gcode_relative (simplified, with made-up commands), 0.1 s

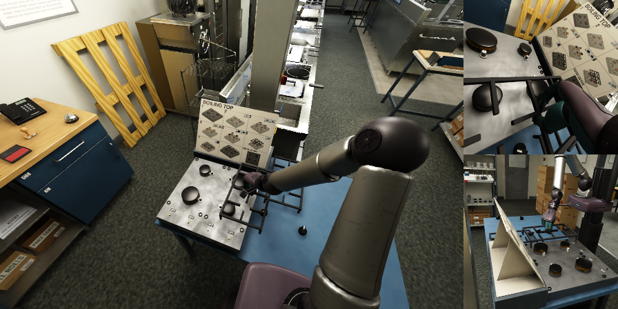R 444 255 154, 0 0 -100, 70 71 0, 18, tips 15 28 124, 22 63 125, 8 60 125, -10 43 56, -22 42 51. Base. Camera 17 183 886, 62 23 -75, 35 -94 0

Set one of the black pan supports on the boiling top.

G91 G1 X-0.2 Y17.3 Z-2.4 A0.0 B0.0 C0.0 S3.4
